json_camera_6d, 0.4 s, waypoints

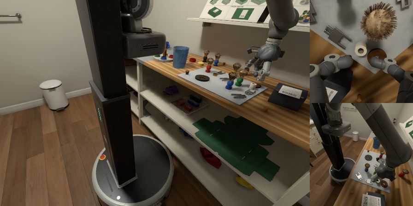R 571 -142 796, -4 84 55, 29 -51 81, 32, tips 0 -29 158, 30 125 157, 0 27 160, -30 123 159. Base. Camera 1226, 3 -84 -55
{"arm": {"position": [0.571, -0.142, 0.796], "rotation": [-0.956, -0.192, 0.220, 0.289, -0.515, 0.807], "gripper": 0.032, "thumb": [0.000, -0.029, 0.158], "index": [0.030, 0.125, 0.157], "middle": [0.000, 0.027, 0.160], "ring": [-0.030, 0.123, 0.159]}, "base": [0.000, 0.000, 0.000]}

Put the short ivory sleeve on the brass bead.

{"arm": {"position": [0.568, -0.111, 0.818], "rotation": [-0.957, -0.186, 0.221, 0.286, -0.517, 0.807], "gripper": 0.032, "thumb": [0.000, -0.029, 0.159], "index": [0.030, 0.125, 0.156], "middle": [0.000, 0.026, 0.160], "ring": [-0.030, 0.126, 0.156]}, "base": [0.000, 0.000, -0.001]}
